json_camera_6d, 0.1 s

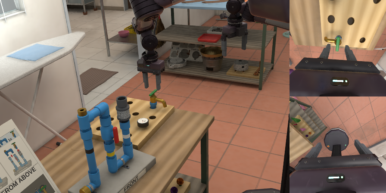R 413 -214 1612, 9 89 45, 86 -30 42, 110. L 34 -45 1527, 8 89 46, -87 -16 47, 48. Base. Camera 1588, -8 -89 -45
{"right": {"position": [0.413, -0.214, 1.612], "rotation": [-0.509, -0.350, 0.787, 0.857, -0.298, 0.421], "gripper": 0.110}, "left": {"position": [0.034, -0.045, 1.527], "rotation": [-0.489, 0.434, -0.757, -0.869, -0.161, 0.468], "gripper": 0.048}, "base": [0.000, 0.000, 0.000]}

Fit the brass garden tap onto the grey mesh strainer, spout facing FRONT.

{"right": {"position": [0.413, -0.214, 1.612], "rotation": [-0.509, -0.350, 0.787, 0.857, -0.297, 0.422], "gripper": 0.110}, "left": {"position": [0.033, -0.043, 1.529], "rotation": [-0.489, 0.434, -0.757, -0.869, -0.161, 0.469], "gripper": 0.048}, "base": [0.000, 0.000, 0.000]}
